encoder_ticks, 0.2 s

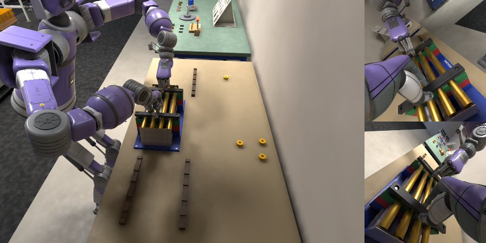R joints 101 61 -91 124 85 -41 -34, 424 -94 142, 26 4 -96, 2 100 5, 6, tips 15 31 124, 16 61 125, 7 45 63, -10 43 55. L joints 122 50 -114 111 114 -41 -47, 427 84 141, 3 0 -100, 4 100 0, 7, tips 17 -30 124, 17 -60 125, 7 -45 63, -10 -43 55. Torso joints 446. Base. Camera 592 -824 784, -6 73 -68, 100 8 0
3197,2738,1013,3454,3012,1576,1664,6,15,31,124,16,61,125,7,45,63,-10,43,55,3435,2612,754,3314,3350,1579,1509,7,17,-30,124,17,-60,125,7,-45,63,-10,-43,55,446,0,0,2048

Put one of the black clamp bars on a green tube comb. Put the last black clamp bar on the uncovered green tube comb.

3192,2736,1011,3448,3011,1580,1658,0,17,47,119,18,45,119,7,45,63,-10,43,55,3428,2610,755,3308,3348,1582,1504,0,19,-47,119,19,-44,119,7,-45,63,-10,-43,55,446,0,0,2048
